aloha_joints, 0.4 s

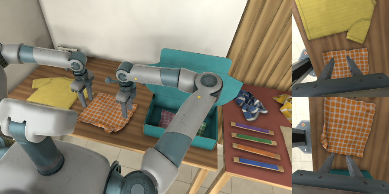R joints 107 26 -97 116 -76 84 5, 500 -62 74, 0 0 -100, 99 -12 0, 50. L joints 113 39 -105 118 105 -82 -21, 515 168 73, 0 0 -100, 99 -12 0, 50. Torso joints 531. Base. Camera -126 -287 840, 70 15 -70, 24 -97 3
[1.966, 0.677, -1.828, 2.067, 1.833, -1.429, -0.360, 0.39, 1.870, 0.454, -1.686, 2.019, -1.325, 1.469, 0.090, 0.39, 0.531, 0.000, 0.000, 0.000]

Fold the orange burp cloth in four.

[1.904, 0.680, -1.868, 2.057, 1.761, -1.374, -0.406, 0.39, 1.815, 0.423, -1.724, 2.060, -1.400, 1.420, 0.193, 0.39, 0.530, 0.000, 0.000, 0.000]
